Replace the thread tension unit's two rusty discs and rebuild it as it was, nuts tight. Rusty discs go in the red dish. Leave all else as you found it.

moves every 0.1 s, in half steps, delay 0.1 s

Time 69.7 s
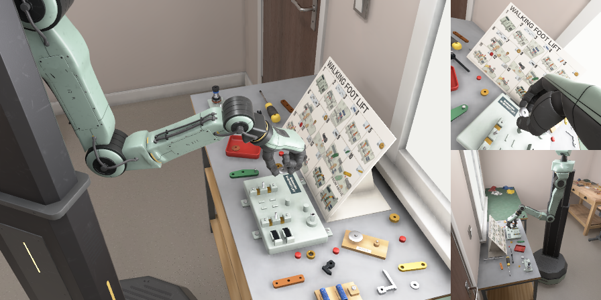C541 R527713481503600500594497534020t519535649i530574650m508574650r487550572e417685465

R453502615502494501500
R453502613
R453500613502496501500t501506499i500499500r500501499
R451500614502494501500
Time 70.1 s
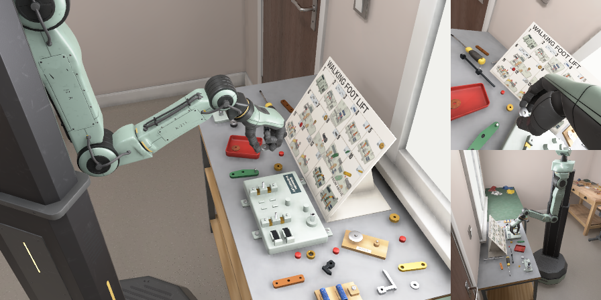C541 R516713506502600500593498537020t520535649i530574650m508574650r487550572e411685466

R453500613502494501500
R453500613502494501500
R453500613502494501500
R453500613502494501500
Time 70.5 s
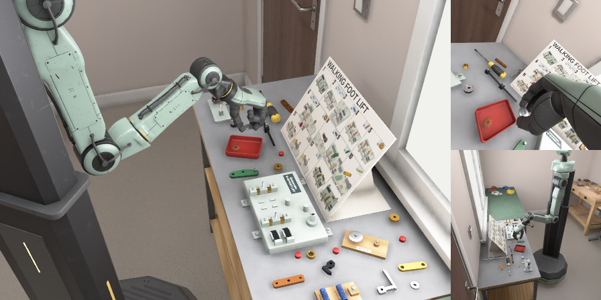C541 R506713531502600500591498541020t520535649i531575650m508574650r487551571e412685468

R453500613502494501500
R453498613502494501500
R453498613502494501500
R455500609
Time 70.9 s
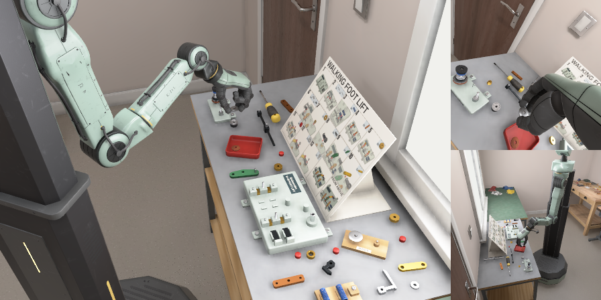C541 R496713556502600501589497545020t520535649i531575650m508574650r487551571e416684476

R456502601502496501500
R462508584502494501500
R472518566t499505498i500497499m500497498
R482538546
